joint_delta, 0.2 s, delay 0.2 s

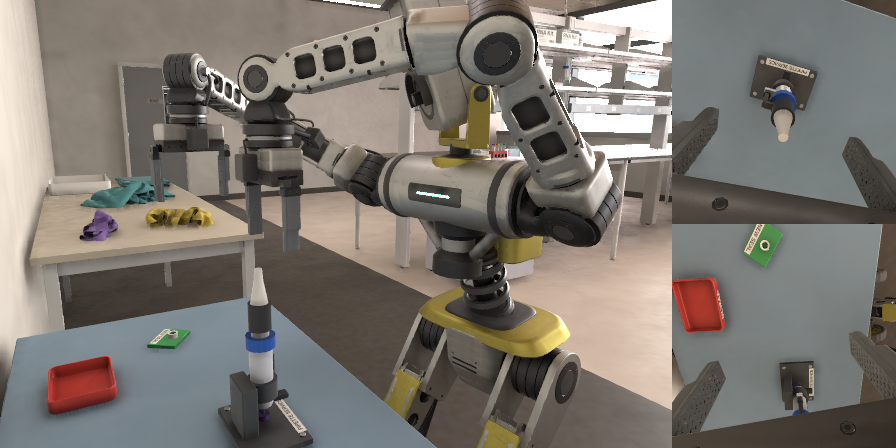R joints 134 52 -112 91 -63 103 126, 430 -290 1088, 0 0 -100, -100 -2 0, 110. L joints 139 -1 -123 78 -34 79 -129, 420 -28 1057, 0 1 -100, 10 99 1, 110. Torso joints 335. Base. Camera 755 553 1208, -60 -77 -20, -79 61 0

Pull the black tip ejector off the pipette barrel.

R499500500500500500500500 L494496497507500483499500 B500500500
